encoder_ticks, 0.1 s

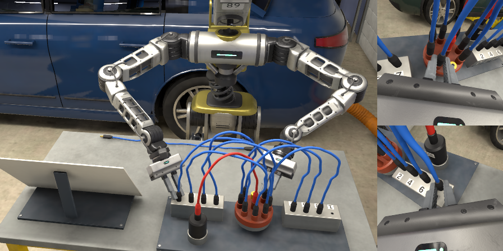R joints 81 43 -102 88 71 -24 17, 597 -124 95, 57 48 -66, 64 -77 -1, 15. L joints 78 52 -102 105 21 -30 70, 571 155 113, 75 -37 -55, -43 -90 1, 15. Torso joints 465. Base. Camera 1453 17 970, -81 -10 -57, -12 99 0
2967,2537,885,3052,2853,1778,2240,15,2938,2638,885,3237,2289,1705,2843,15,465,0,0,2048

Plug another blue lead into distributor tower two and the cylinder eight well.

2968,2536,885,3050,2857,1779,2236,30,2937,2637,885,3235,2288,1706,2843,30,466,0,0,2048
